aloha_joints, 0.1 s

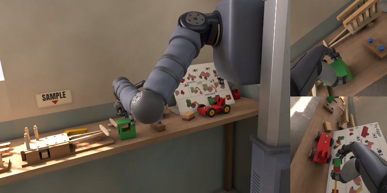R joints 53 35 -51 87 86 -75 -57, 554 -119 162, 11 1 -99, -4 100 1, 45, tips 15 17 124, 23 77 125, 6 77 126, -10 40 66, -22 39 59. L joints -46 32 43 123 58 -57 2, 295 462 81, 4 -17 -99, -98 -22 0, 51, tips 15 -12 125, 24 -78 126, 6 -78 126, -10 -40 65, -21 -39 59. Torso joints 760. Base. Camera -732 455 443, 97 -6 -24, -8 -99 -7
[-0.808, 0.551, 0.742, 2.143, 1.010, -0.998, 0.036, 0.53, 0.015, -0.012, 0.125, 0.024, -0.078, 0.126, 0.006, -0.078, 0.126, -0.010, -0.040, 0.065, -0.021, -0.039, 0.059, 0.926, 0.610, -0.892, 1.516, 1.504, -1.312, -0.998, 0.47, 0.015, 0.017, 0.124, 0.023, 0.077, 0.125, 0.006, 0.077, 0.126, -0.010, 0.040, 0.066, -0.022, 0.039, 0.059, 0.760, 0.000, 0.000, 0.000]

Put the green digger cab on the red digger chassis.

[-0.808, 0.550, 0.742, 2.143, 1.010, -0.998, 0.036, 0.37, 0.019, -0.056, 0.111, 0.022, -0.056, 0.121, 0.005, -0.055, 0.118, -0.010, -0.040, 0.062, -0.021, -0.039, 0.056, 0.926, 0.610, -0.892, 1.517, 1.504, -1.312, -0.998, 0.47, 0.014, 0.016, 0.125, 0.023, 0.077, 0.125, 0.007, 0.077, 0.126, -0.010, 0.040, 0.066, -0.021, 0.039, 0.059, 0.760, 0.000, 0.000, 0.000]
